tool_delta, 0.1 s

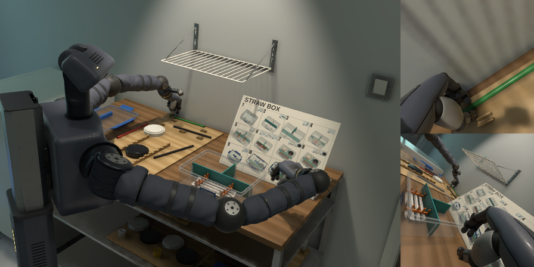R 314 789 1307, -16 87 47, -29 -50 82, 26, tips 15 26 124, 24 67 125, 6 67 125, -10 40 66, -22 39 59. L -75 882 2058, 0 100 0, -54 0 -84, 5, tips 15 -32 124, 16 -62 125, 6 -44 75, -10 -40 66, -21 -39 60. Base. Camera 1705, 3 43 90, 100 -6 0

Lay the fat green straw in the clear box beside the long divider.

R500500500500500500501t500500500i501501500m500500500r500500500l500500500 L500500501500500500495t500495500i500504500m500500500r500500499l501500499 B500500500
